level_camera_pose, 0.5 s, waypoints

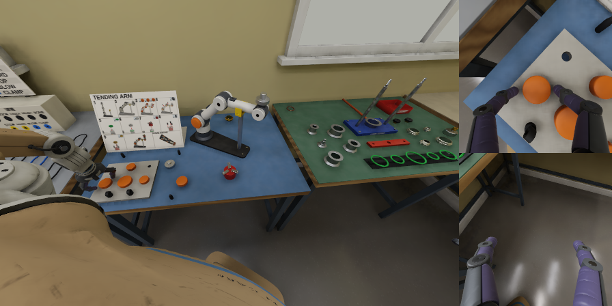R 675 488 41, 61 76 23, 38 -2 -93, 126, tips 0 -74 146, 0 74 147. L -564 589 371, -27 94 21, 63 0 78, 58, tips 0 39 146, 0 -37 146. Base. Head 28 47. Camera 610, 0 73 68, 100 0 0
R669622260561576523538498407126t500500500i500500500 L359647343473594521563500578058t500500500i500500500 B500500500 E500500

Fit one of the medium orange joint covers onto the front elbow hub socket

L359648343473594521563500578054t500497500i500502500
